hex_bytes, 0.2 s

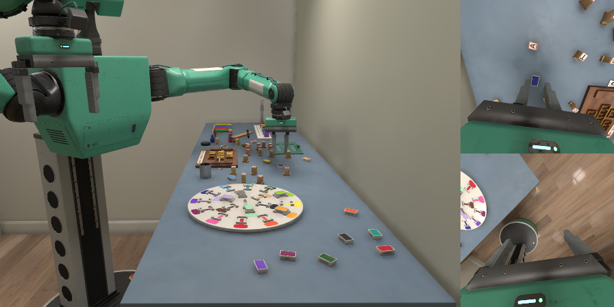R -293 76 608, 0 100 0, -53 0 -85, 110. L 180 314 1235, 0 100 -1, -99 0 11, 30. Base. Camera 387, 0 25 97, 100 1 0

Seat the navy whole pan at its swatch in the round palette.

8008008008008008000007697DB8667F17F7820BB2800800800
